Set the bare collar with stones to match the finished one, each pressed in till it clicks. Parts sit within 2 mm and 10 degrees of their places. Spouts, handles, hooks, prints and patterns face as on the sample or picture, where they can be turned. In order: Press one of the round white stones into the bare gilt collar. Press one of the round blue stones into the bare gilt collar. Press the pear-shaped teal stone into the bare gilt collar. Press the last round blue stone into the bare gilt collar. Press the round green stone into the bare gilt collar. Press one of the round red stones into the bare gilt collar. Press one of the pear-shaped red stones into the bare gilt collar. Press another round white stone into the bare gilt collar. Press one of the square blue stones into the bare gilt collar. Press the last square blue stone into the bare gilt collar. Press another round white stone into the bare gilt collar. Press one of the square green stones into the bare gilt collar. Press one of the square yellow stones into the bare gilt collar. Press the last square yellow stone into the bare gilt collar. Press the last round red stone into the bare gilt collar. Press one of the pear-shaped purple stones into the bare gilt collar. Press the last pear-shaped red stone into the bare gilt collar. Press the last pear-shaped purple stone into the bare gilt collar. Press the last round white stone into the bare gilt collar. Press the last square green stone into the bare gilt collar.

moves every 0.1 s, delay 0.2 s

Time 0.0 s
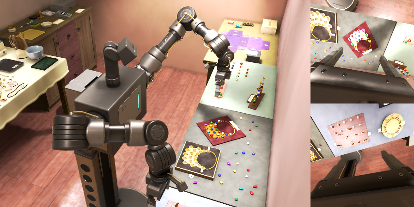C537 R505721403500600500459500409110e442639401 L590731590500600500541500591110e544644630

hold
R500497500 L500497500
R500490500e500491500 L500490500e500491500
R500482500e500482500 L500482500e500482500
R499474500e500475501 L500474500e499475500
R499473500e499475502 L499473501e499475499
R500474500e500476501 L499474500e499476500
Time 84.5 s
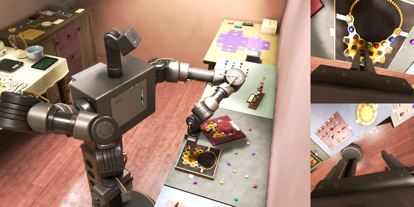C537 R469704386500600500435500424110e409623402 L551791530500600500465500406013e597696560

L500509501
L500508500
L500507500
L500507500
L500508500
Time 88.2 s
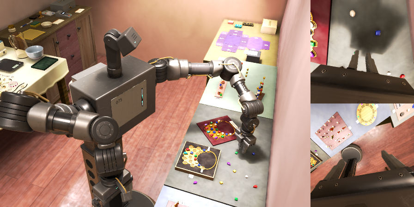C537 R470704386500600500435500424110e409623403 L622794535499600500549500413022e597692581

L530507501500488499500
L516505500500493499500
L506502500
hold
hold
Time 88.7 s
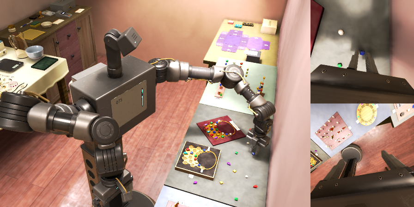C537 R470704386500600500435500424110e409623403 L638798536500600500568500426022e598698571

hold
L500505499500501500500
L499509498500502501500
L498508499501502501500
L499504499
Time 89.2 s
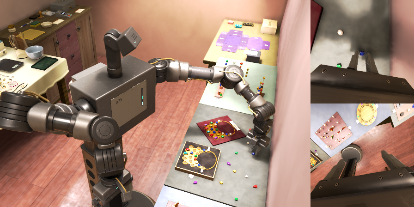C537 R469704386500600500435500424110e409623403 L638799536500600500567500426022e598698571

hold
hold
hold
L500500500499500500478
hold
L500500500500500500500
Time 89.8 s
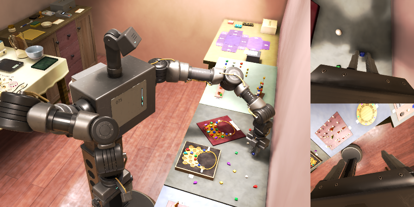C537 R469704386500600500435500424110e409623403 L638801535500600500566501425022e597700569

hold
hold
hold
hold
hold
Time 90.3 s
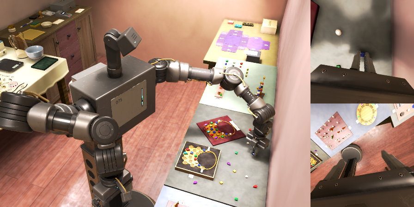C537 R469704386500600500435500424110e409623403 L638801535500600500566500425013e597700569

L500492500
L498485500500501500500
L489482499500504500500
L476485497500509500500
L461487495500514500500
L450489494500517500500
L444491494500518500500e499488519
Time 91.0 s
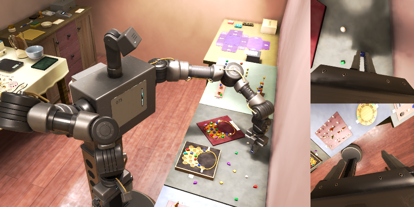C537 R470704386500600500435500424110e409623403 L634795535500600500562500421013e598695574

L442492493500519501500
L442493493500519501500
L442494493500520501500
L442495493500520501500
L441496493500520501500
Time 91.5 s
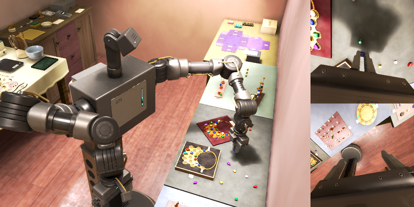C537 R469704386500600500434500424110e409623403 L607791531501600500535500406013e597690582

L441496493500519501500e502498483
L442496493500519501500
L442497492500519500500
L442498492500519500500
L444499493500519501500
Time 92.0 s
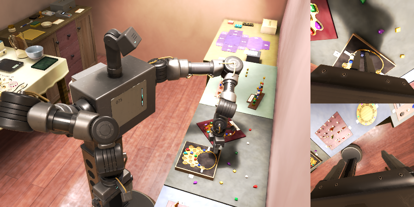C537 R469704386500600500434500424110e409623403 L579788527500600500502500400013e598690577

L448500494500519501500
L458503495500516500500
L469506496500512500500e495508464
L483507498500507501500
L494506500
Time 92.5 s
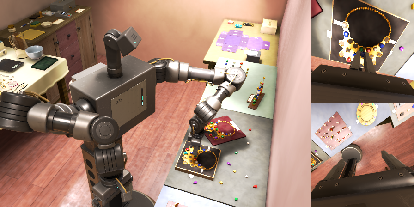C537 R469704386500600500435500424110e409623403 L553788523500600499470500405013e597694556

L499504501
hold
hold
hold
L500503500
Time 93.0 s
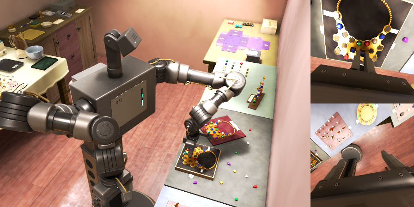C537 R470704387500600500435500424110e409623403 L548791523499600499465499407013e596696551

L501507500
L501509501
L501508500
L500507500
L500507500
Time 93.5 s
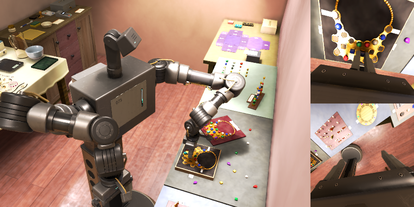C537 R469704386500600500435500424110e409623403 L548793523500600500465499407013e596698552

L500508500
L500510500
hold
L500508500500500500500
hold
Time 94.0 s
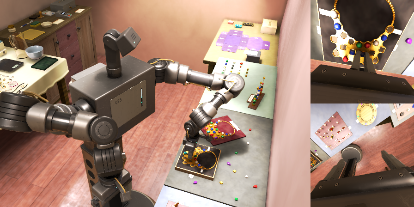C537 R469704386500600500435500424110e409623403 L548794523500600499464499407013e596700552

hold
L500504500
L500500500
L500499500
L500499500500500500510
L500499500500500500503
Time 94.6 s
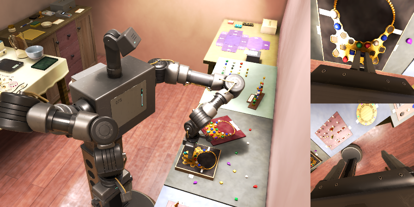C537 R469704386500600500435500424110e409623403 L548794523500600500465500407013e596700551

hold
hold
hold
hold
hold
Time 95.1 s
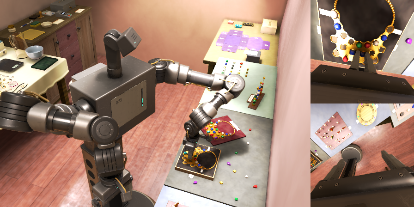C537 R469704386500600500434500424110e409623403 L548794523500600500465500406016e596700551

hold
L500494500
L501488499
L510486496500496500500
L521489492500491500506
L535494486500485500500
L545498482500481500500
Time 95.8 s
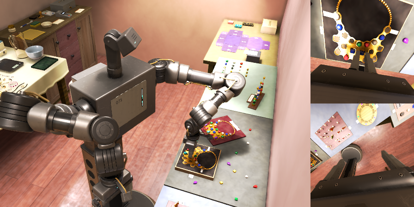C537 R469704386500600500435500424110e409623403 L549790522500600500466500406016e596696552

L551502480500479500500e502492516
L552504480500479500500e501495510
L553505479500479500500e501496506
L551506479500479500500
L552506479500479499500
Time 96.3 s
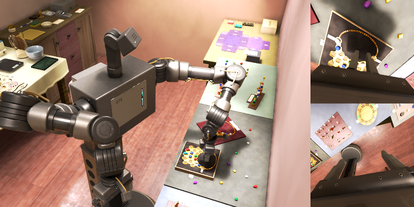C537 R470704386500600500435500424110e409623403 L571790514500600500496500400022e598692560

L551507480500480499500
L551508480500480499500
L550509480500479499500
L548509481500479499500
L546509482499479499500
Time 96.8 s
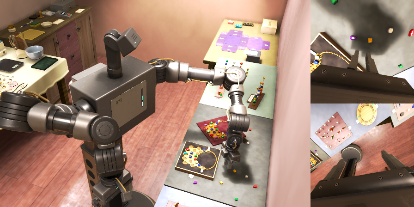C537 R469704386500600500435500424110e409623403 L597793505500600500532500405022e597693557

L538509485499483499500
L528509489500487500500
L515505494500493500500
L505502498500497499500
hold
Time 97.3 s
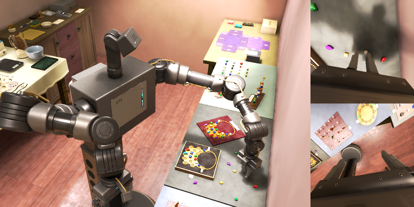C537 R470704386500600500435500424110e409623403 L617797497499600500559500419022e595699546

hold
hold
L499502498
L498505496
L498507496
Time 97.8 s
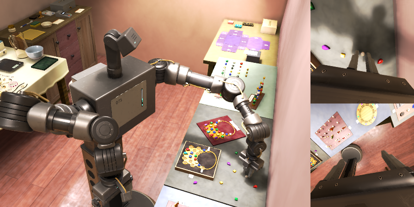C537 R469704386500600500435500424110e409623403 L619798496500600500561500421022e594700545

L499507498500501500500
L499505499
L499503500
hold
L500501500500500500478
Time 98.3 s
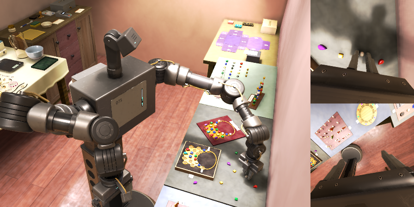C537 R469704386500600500435500424110e409623403 L618800495500600500561500421022e593702543

hold
hold
hold
hold
hold
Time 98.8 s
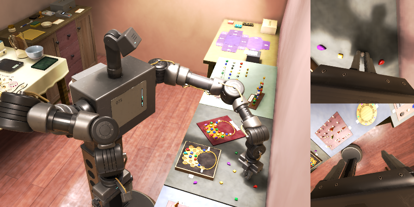C537 R469704386500600500435500424110e409623403 L618801495500600500561500421013e593702543

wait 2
L500492501
L498484501500501500500e503486504
L489480502500507500500
L477482504500514500500
L462485507500524500500
L451486509500531501500
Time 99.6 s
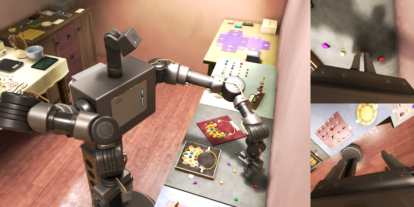C537 R470704386500600500434500424110e409623403 L617796495500600500558500419013e594697545

L443488510500537501500
L442490510500538501500
L441492510500538500500e501489500
L442493510501538500500e499490493
L444496510501537501500e498494488
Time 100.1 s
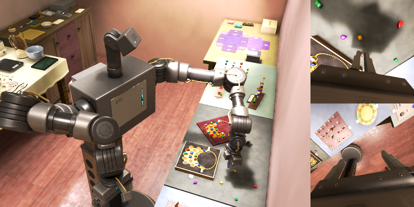C537 R469704386500600500434500424110e409623403 L593790499500600499510499400013e597691553

L447498509501536501500
L457502508500530501500
L469506506500522501500
L483507503500512501500
L494507501500504500500
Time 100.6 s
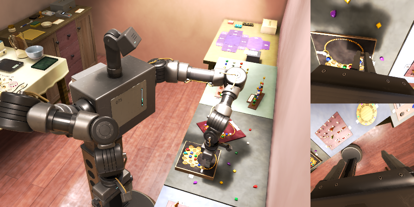C537 R469704386500600500435500424110e409623403 L567788503500600500450500413013e596689547

hold
hold
hold
L499504501
L499508501
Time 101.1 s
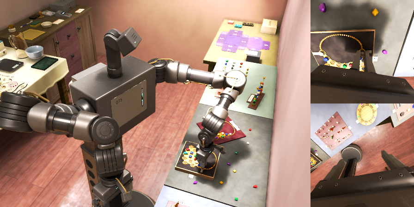C537 R470704386500600500435500424110e409623403 L563791504500600500442500419013e595691545

L500510501
L501508500
L500507500
L500506500
L500508500
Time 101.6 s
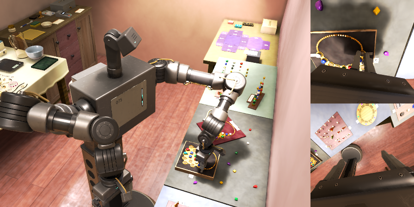C537 R470704386500600500435500424110e409623403 L562794504500600500442500419013e595694545

L500510500
hold
L500509500
hold
hold
L500504500
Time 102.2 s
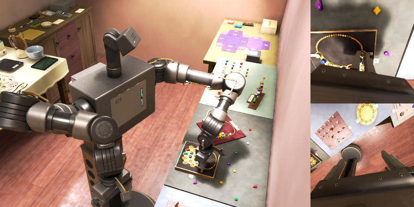C537 R469704387500600500435500424110e409623403 L562794504500600500442500419013e595694545

L500500500
L500499500
L500499500500499500510
L500499500500499500503
L499499500500500500500
hold
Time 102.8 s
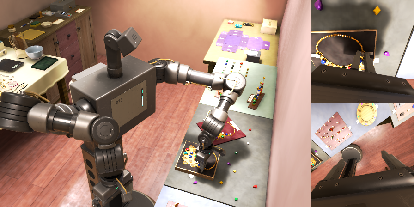C537 R470704386500600500434500424110e409623403 L562794504500600500442500419018e595694545

hold
hold
hold
hold
L500494500
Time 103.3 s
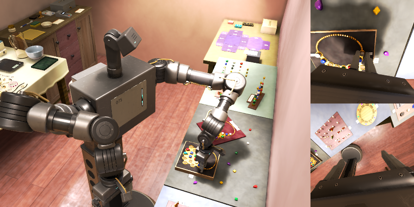C537 R469704386500600500434500424110e409623403 L562794504500600500442500419016e595694545

L501488499
L508486491500498500500
L515490482500496500506e498488492
L525497470500494500500
L532502461500493500500
L536506456500492500500
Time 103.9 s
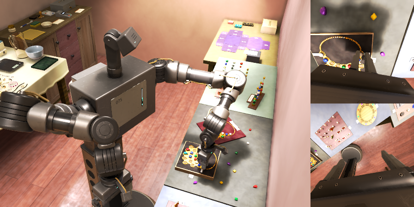C537 R469704387500600500435500424110e409623403 L565789501500600500444500417016e595690545

L537508456500492500500
L536510456500492500500
L536511456500492499500
L535511457499492499500
L532511460499492499500
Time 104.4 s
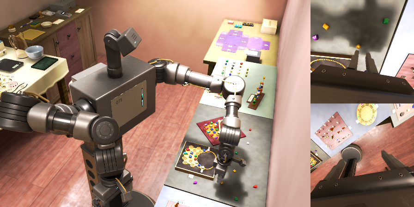C537 R470704386500600500435500424110e409623403 L582792481499600500455500411022e591692533

L526511468500493499500
L520509476500495499500
L512505487
hold
L500501500
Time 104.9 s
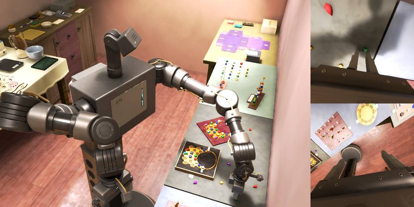C537 R470704386500600500435500424110e409623403 L597797463500600500467500406022e580699515

hold
hold
L499505499
L498509499
L498509500
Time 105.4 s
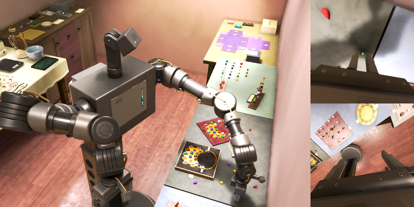C537 R470704386500600500435500424110e409623403 L598798462500600500467500406022e579700513

L499505500
hold
hold
hold
L500499500500499500479
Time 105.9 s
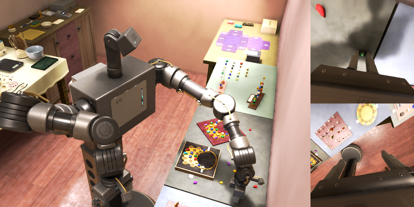C537 R469704386500600500435500424110e409623403 L597801462500600500467500406022e578702513

hold
hold
hold
hold
hold
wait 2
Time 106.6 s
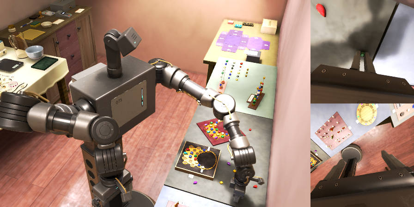C537 R469704386500600500435500424110e409623403 L597801462500600500468500405013e578702513

L500493501
L499485502500502500500
L493481508500508500500e512480513
L483484517500515501500e517477520
L473486528500525501500
L465487536500532501500
L461489540500537500500
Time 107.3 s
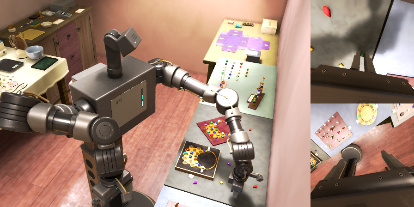C537 R469704386500600500435500424110e409623403 L594795464500600500458500409013e582696517

L459491541500539500500
L459492541501540501500
L458493542501541501500
L459495542501541501500e505488513
L459496542500540501500e503489509
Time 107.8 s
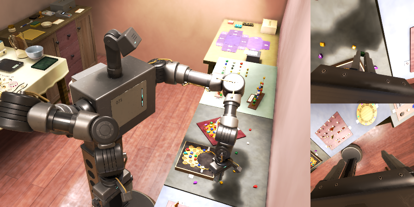C537 R469704386500600500435500424110e409623403 L576790483501600499414500450013e590686532

L460497540500539501500e502494506
L463499538500537500500
L470503530501530500500
L478506522501522500500e500514499
L489507512501512500500e502517502
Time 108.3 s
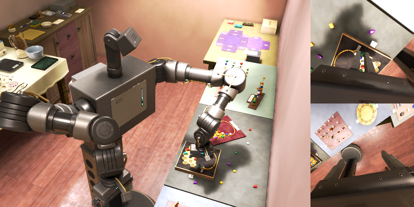C537 R469704386500600500435500424110e409623403 L556788503500600499401500515013e592682536

L496507505e502516504
hold
hold
hold
hold
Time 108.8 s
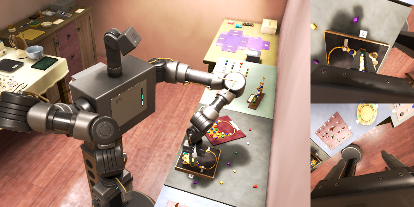C537 R470704386500600500435500424110e409623402 L550791509500600500407500535013e592689537

hold
L500504500
L500508501
L500509501
L501508500
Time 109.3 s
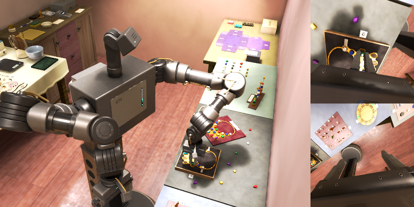C537 R469704386500600500434500424110e409622402 L550791509500600500406500535013e592689537

L500507499
L500507500
L500508500
L500509500
hold
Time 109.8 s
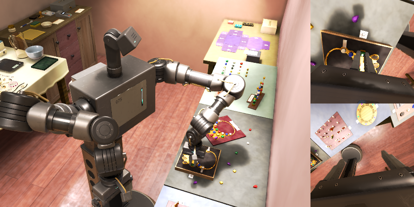C537 R469704387500600500435500424110e409622402 L550794509501600500406501535013e592692537

L500509500
hold
hold
L500504500
L500500500
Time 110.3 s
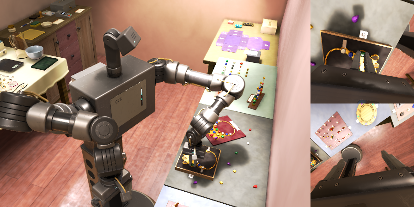C537 R469704387500600500435500424110e409623402 L550794509501600500406500535013e593692537

hold
L500499500500500500510
L500499500499500500503
hold
L499500500
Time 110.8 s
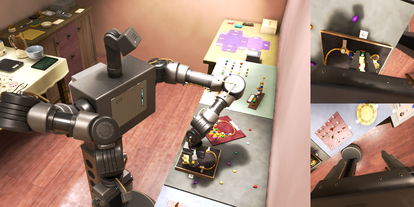C537 R469704386500600500434500424110e409623402 L550794509500600500406500535022e592692537

hold
hold
L500500500
hold
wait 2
L500494500
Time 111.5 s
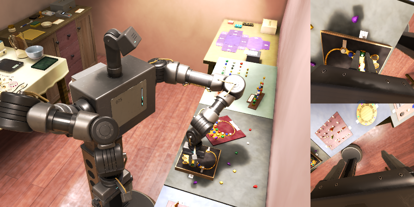C537 R469704386500600500435500424110e409622402 L550794509500600500406500535016e593692538

L501487499500499500500
L506484496500494500500
L514485491500489500506
L525489483500484500500
L534494477500481500500e501489505
L538500474500479500500
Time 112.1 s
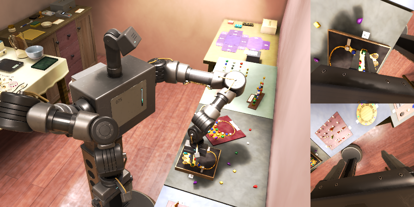C537 R469704386500600500435500424110e409622402 L552789507500600500404500529016e593687539

L538503474500479500500
L539506473500479500500
L538510474500479500500
L535514475500479500500
L531518478500480500500
